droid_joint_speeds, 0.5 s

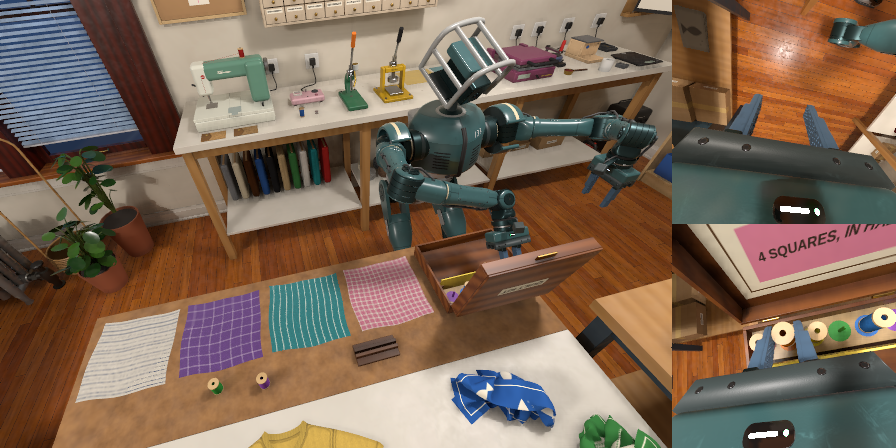R joints 105 16 -109 105 -124 73 99, 533 -15 95, 67 0 -74, -1 -100 0, 27. L joints 99 62 -75 105 101 -111 -46, 419 313 201, -1 0 -100, -100 0 1, 59. Torso joints 242. Base. Camera 977 -615 864, -71 13 -69, 24 97 -6

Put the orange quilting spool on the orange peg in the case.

[-0.04, -0.01, -0.02, -0.01, -0.04, -0.01, 0.02, 0.80, 0.00, 0.00, 0.00, 0.00, 0.00, 0.00, 0.00, 0.47, 0.000, 0.000, 0.000, 0.000]
